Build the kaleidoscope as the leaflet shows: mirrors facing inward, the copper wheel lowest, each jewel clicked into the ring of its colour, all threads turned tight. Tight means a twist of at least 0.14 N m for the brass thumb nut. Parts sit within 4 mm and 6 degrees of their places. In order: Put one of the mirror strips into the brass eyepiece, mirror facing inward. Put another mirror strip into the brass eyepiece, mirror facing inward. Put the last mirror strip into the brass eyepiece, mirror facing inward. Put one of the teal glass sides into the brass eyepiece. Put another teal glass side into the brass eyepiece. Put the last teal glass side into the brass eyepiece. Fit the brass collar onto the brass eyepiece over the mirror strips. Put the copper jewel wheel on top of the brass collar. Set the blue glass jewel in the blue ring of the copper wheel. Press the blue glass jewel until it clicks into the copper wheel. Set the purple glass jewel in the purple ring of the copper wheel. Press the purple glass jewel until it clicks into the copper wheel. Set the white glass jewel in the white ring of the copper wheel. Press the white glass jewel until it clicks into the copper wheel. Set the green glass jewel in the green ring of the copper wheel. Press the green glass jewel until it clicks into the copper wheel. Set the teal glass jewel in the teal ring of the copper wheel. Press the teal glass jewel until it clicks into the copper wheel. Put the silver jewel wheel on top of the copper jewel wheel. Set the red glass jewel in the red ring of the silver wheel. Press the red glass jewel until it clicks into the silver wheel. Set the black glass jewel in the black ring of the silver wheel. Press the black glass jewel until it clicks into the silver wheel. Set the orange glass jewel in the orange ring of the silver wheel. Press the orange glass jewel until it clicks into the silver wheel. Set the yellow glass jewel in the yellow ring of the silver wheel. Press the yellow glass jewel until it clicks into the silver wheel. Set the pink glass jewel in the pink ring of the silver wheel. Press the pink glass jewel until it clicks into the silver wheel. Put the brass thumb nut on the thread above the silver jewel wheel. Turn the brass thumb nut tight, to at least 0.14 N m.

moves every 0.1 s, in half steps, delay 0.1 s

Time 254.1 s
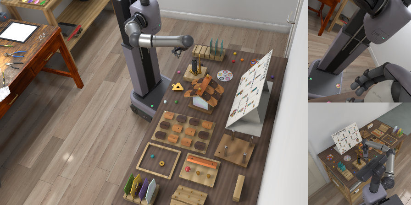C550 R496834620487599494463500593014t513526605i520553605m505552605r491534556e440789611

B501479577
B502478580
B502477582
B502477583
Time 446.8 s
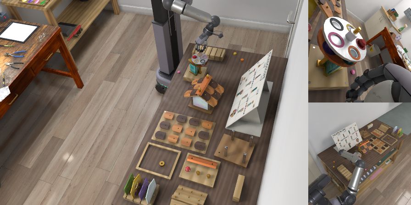C550 R531838637500600500412500453014t513525604i520552605m505551606r491535549e485776680

R500412391500470500500i499496499r500500498
R500442376499484502500
R499488382e562534483
R500524402
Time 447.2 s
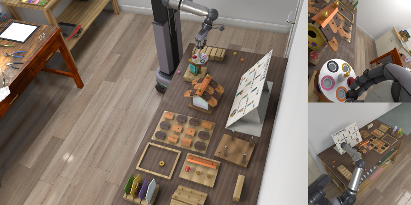C550 R530825621500600501421501439014t513525605i520552605m505551606r491536547e488775681

R498554434
R501562463
R499546487
hold
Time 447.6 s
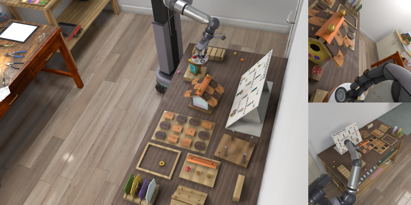C550 R530831607500600501421500439014t513525605i520552605m505551606r491536547e497782678

R499506502
hold
hold
hold
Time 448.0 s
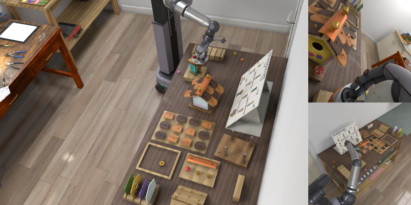C550 R530834607500600500421500439014t513525605i520552605m505551606r491536547e497783677

R499502502
R497506501500498500500
R497508501
R497506501
R499504502
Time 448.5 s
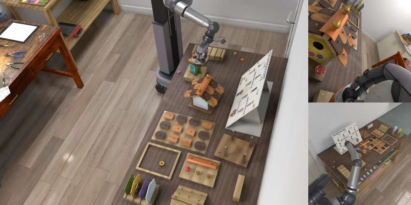C550 R530835607500600500422500438014t513525605i520552605m505551606r491536547e497783677

hold
hold
hold
hold
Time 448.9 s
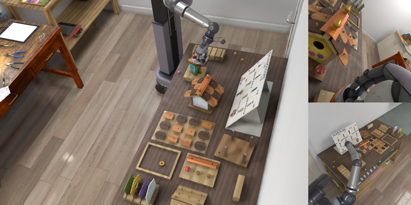C550 R530836607500600500422500438014t512525605i520552605m505551606r491536547e496784677

Rt501507498i500497499m500496498
Rt500502500i500499500m500499500
Rt500499500i500501500m500501500
R499496502t500498500i500502500m500502500
R499488502t500497500i500504500m500503500
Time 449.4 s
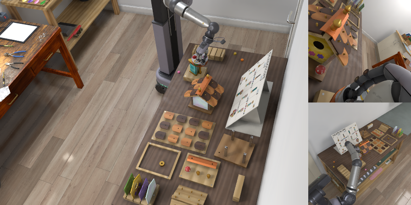C550 R530836606500600500422500438017t512523605i520553605m505553606r491536547e496784677

R497478501t500496500i500505500m500504500
R491476496t500496500i500506500m500506500r500499504
R482480490
R480490487r500500505
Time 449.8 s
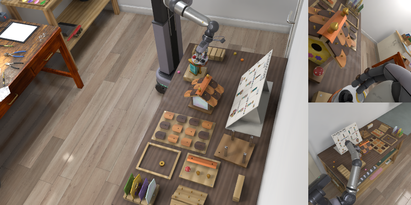C550 R529833606500600500422500438026t512520605i520558605m505558606r492535549e496783677

R480498487r500499505
R486500492
hold
Rr500500501
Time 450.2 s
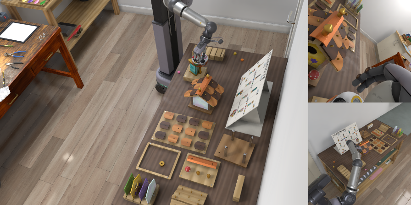C550 R526833603500600500422500438028t512519605i520560605m505559606r492534555e495783677

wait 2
R499502502
R500506500
R500510500
R502512501
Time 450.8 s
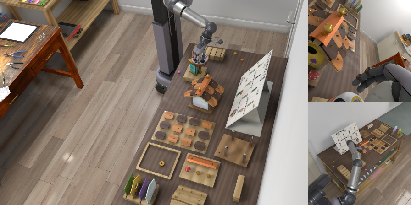C550 R526833603500600500422500438028t512519605i520560605m505559606r492534555e495784677

R502516501
R503520499t501500500
R502526496
R502528495
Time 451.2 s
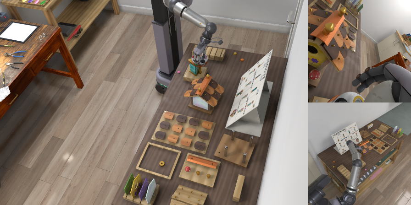C550 R526834603500600500422500438028t512520604i520560605m505559606r492534555e496784677

R502528496
Rt501498501
Rt501497501
Rt500496501
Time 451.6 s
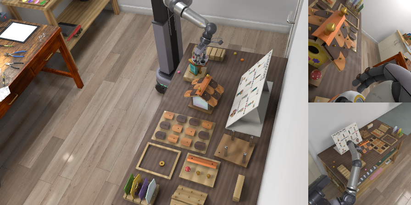C550 R527834603501600500422501438025t513522603i520560605m505559606r492534555e497785676

Rt500495501
hold
R499508497t501494502
R501476498501498503500e497496501
R524458510499492502500
R564454533497480501500
R599474559497468501500t500502500
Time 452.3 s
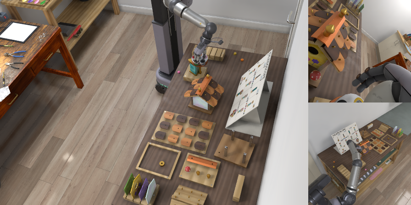C550 R527832603501600501422501437031t513516605i520560605m505559606r492534555e496784677

R619510572499458502500t499503499
R624542572499452502500
R623560569500448500500e531504505
R620568570500446500500t500501500e531510503
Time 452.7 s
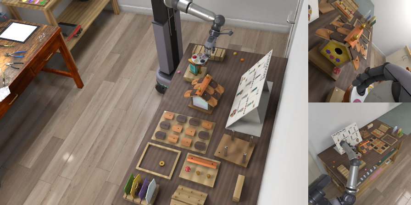C550 R548833614499600500441499419029t512518604i520560605m505559606r492534555e502780680

R620570570501444498500e536516503
R618572569501442498500e546518505
R618572569501442498500e551522507
R616572568500444500500e559528510
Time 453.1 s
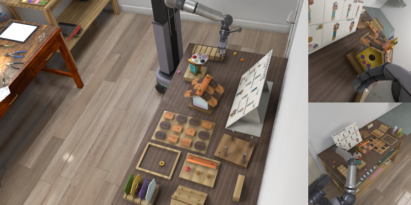C550 R568845626500600500471500404028t512519604i520560605m505559606r492534555e510783681

R616572568500448500500e562534514
R610570563500454500500
R600568557501460498500
R578566545499470497500
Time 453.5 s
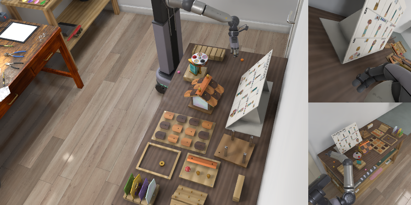C550 R586856635499600500497500400028t513519604i520560605m505559606r492534555e518788683

R556562536499478497500
R535548524500486500500
R517528512500492500500
hold
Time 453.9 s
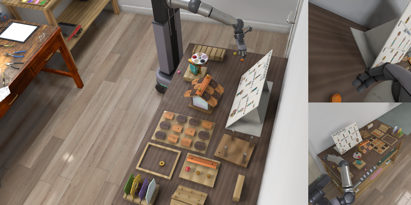C550 R597867642500600500513500401028t513519604i520560605m505559606r492534555e527794685

hold
hold
hold
hold
R498516504
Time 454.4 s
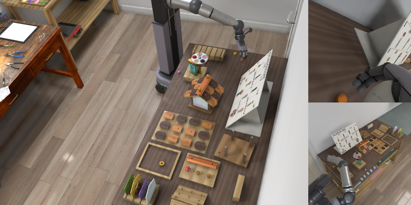C550 R598869642500600500514500401028t513519604i520560605m505559606r492534555e527795685

R498534505
R498544505
R500538504501500498500
R499524502
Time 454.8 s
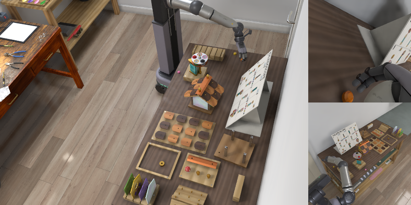C550 R598875642500600500514500401028t513519604i520560605m505559606r492534555e529798686

R499510502
hold
hold
Rt500504500i500496500m500495500
Rt500505500i500495500m500494500
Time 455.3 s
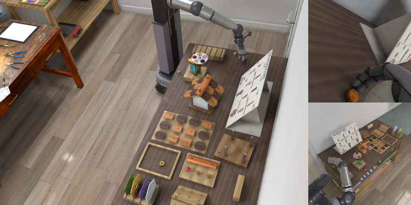C550 R598877642500600501514500401028t513519605i520560605m505559606r492534555e529799686

Rt500505500i500495500m500494500
Rt500504500i500495500m500494499
Rt500504500i500495500m500494499
Rt500499500i500495500m500499500
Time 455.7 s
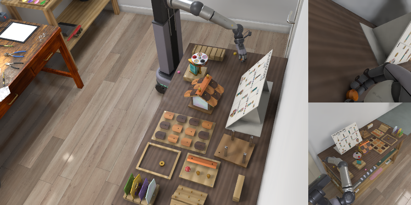C550 R598877642500600501514500401016t513524605i520553605m505553606r492534555e529799686

Ri500494500
Rt500503499i499499499m500498499
Rt501510498i499499499m500496498r500500499
Ri499499499r500500497
